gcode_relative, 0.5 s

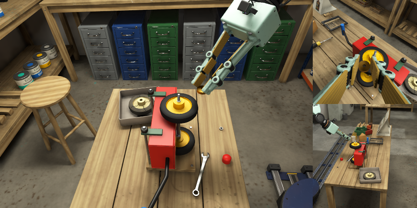R 696 -78 1060, 57 47 -67, 63 -78 -1, 30. Base. Camera 764 428 1453, 11 -72 -69, -99 -9 -7

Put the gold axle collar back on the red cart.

G91 G1 X62.1 Y12.6 Z4.4 A0.2 B-0.2 C-0.7 S0.0
